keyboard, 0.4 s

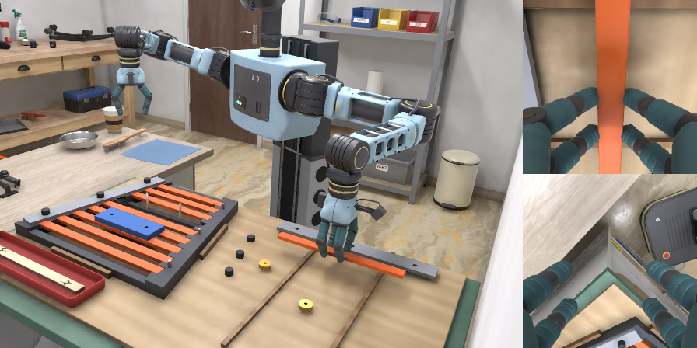R -390 389 1451, 0 100 0, 97 0 26, 60, tips 19 -38 131, 19 38 131, -19 37 131, -19 -38 131. L 180 525 868, 0 100 -1, -51 -1 -86, 16, tips 18 17 130, 19 -15 130, -19 -15 131, -19 17 131. Base. Camera 587, 2 38 93, 100 -4 0

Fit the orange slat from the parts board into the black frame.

L> a89 r14 w41 x15
